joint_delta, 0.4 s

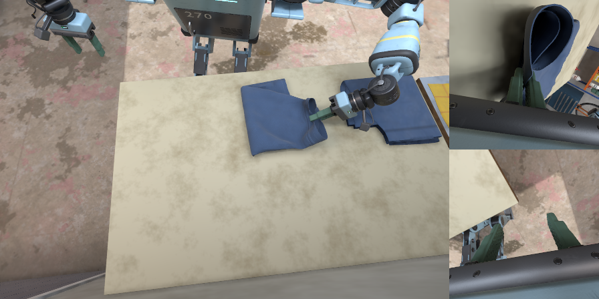R joints 126 90 -77 138 104 -103 50, 316 -378 173, 1 0 -100, -1 -100 0, 70. L joints 135 98 -121 110 -49 60 -173, 390 397 54, 18 -71 -68, 16 -66 74, 6. Torso joints 365. Base. Camera 805 141 739, -35 -5 -94, -15 99 0

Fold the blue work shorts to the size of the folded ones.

L495497502496486502506510 B500500500
